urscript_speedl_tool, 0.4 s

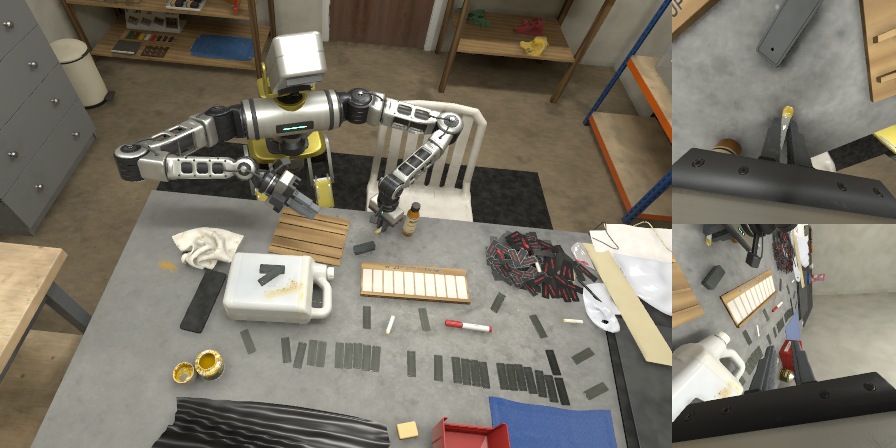R -23 871 672, 85 41 -35, 43 -90 0, 21. L 209 1135 819, 0 100 0, -68 0 73, 10. Base. Camera 1848, 4 81 59, 100 -4 0

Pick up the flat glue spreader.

speedl(in_tool([0.057, 0.044, 0.081, 0.02, 0.00, -0.01]), a=5) # right
rq_move(206) # right
speedl(in_tool([0.044, -0.010, -0.164, -0.10, 0.01, -0.29]), a=5) # left
rq_move(255) # left
set_base([0.000, 0.000, 0.000])
